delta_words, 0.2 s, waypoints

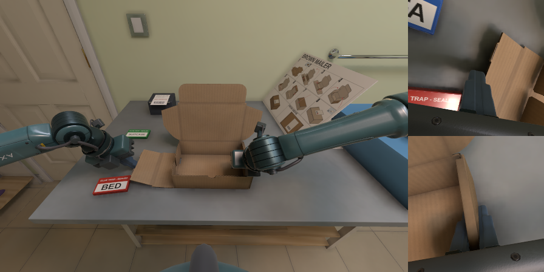R 133 395 363, 2 80 60, 100 -1 -2, 9. L -229 383 349, 25 90 35, 94 -32 14, 0. Base. Head 0 38. Camera 416, 0 61 79, 100 0 0

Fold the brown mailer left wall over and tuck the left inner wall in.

R left 1 down 3 tipaway 0 close 9 L right 3 up 1 tipright 2 B500500500
